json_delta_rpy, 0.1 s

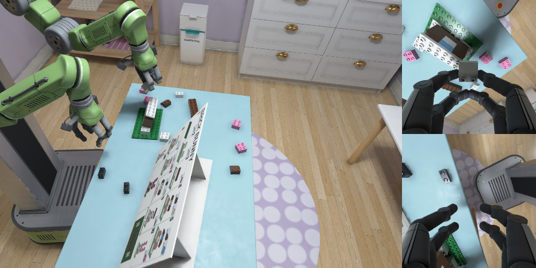R 274 -159 810, 0 0 -100, -91 41 0, 37, tips 18 -27 147, 18 26 146, -18 27 147, -18 -27 147. L 450 50 868, 17 10 -98, -51 86 0, 25, tips 18 19 146, 18 -22 146, -18 -5 141, -18 6 142. Base. Camera 529 -751 1498, 10 65 -75, 99 -7 7

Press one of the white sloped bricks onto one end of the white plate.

{"right": {"grip": 0.31}, "left": {"position": {"x": -2.3, "y": -9.5, "z": -0.8}, "rotation": {"roll": 0.1, "pitch": 0.0, "yaw": 7.0}, "grip": 0.08}}
